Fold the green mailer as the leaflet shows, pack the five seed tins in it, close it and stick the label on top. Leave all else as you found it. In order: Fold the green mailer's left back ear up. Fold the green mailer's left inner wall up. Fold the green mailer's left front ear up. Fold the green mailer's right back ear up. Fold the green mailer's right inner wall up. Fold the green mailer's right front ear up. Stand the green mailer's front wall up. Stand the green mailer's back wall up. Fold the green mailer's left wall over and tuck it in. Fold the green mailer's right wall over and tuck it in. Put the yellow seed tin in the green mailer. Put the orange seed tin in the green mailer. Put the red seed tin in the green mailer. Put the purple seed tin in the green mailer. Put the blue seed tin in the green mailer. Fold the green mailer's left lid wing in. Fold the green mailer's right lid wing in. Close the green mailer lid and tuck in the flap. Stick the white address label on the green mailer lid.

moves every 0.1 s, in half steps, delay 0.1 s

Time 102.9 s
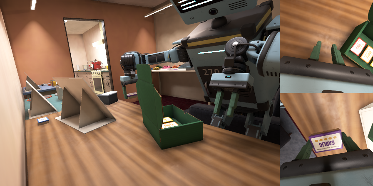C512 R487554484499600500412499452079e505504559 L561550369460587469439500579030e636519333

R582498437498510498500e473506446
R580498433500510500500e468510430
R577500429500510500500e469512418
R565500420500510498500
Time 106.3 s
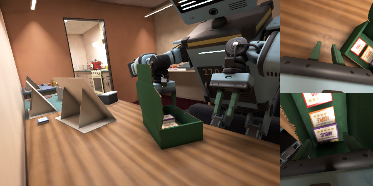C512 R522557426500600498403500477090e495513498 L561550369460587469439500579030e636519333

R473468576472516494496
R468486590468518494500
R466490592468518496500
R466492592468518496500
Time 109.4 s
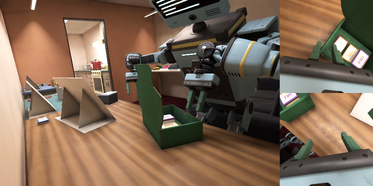C512 R489549483497588452400500505083e495504586 L542550388460587469439500580030e619519350

B506465499
B506467500
B505470500
B504474500
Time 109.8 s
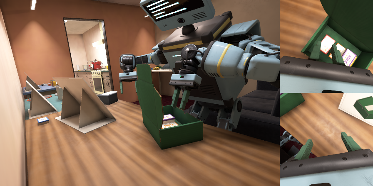C512 R478549494497588452400500506083e484505597 L531550399460587469439500580030e607519361

B504477500
B503482500
B502487500
B502492500
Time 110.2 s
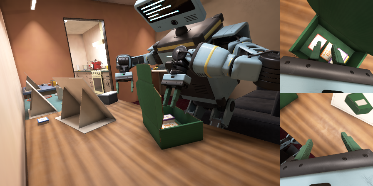C512 R471549501497588452400500506083e476504604 L525550406460587469439500580030e600519368

hold
B500498502
B498495506
B498491510
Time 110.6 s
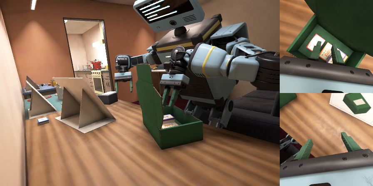C512 R471549501497588452400500505083e474504605 L524550406460587469439500579030e599519370

B498487514
B497484517
B496481520
B496478524
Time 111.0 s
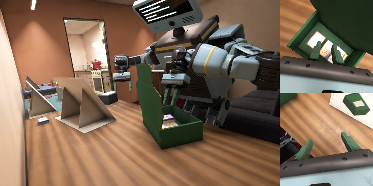C512 R468549502499588452400500501083e469505606 L526550409462587468436500577030e602519375

B496475527
B495472530
B495470532
B495468535
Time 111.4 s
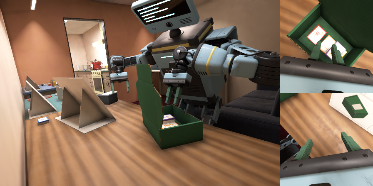C512 R464549502504588452400500491083e453505605 L531550415465587464428500570030e610519390

B494466537
B494464539
B494463540
B494462541
